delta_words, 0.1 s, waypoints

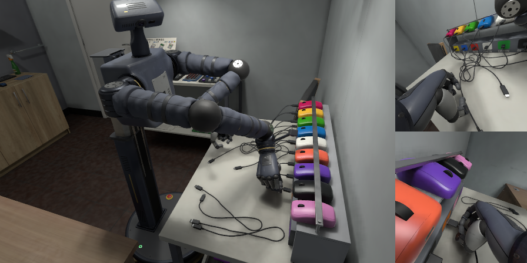R 240 634 619, 33 92 -21, -38 -8 -92, 0, tips 17 38 106, 19 52 108, 7 45 63, -10 43 56, -22 42 51. L 74 626 902, 31 93 -20, -87 19 -47, 10, tips 17 -30 107, 18 -65 108, 6 -44 74, -10 -40 66, -21 -39 59. Base. Camera 672, -4 51 86, 100 8 0

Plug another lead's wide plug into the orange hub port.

R right 2 near 1 tipaway 1t502513493i503488492m500500501r500500501l501500502 L up 1 tipaway 1 tipleft 1 open 1t500501500i500499500m500500500r500500500l500500499
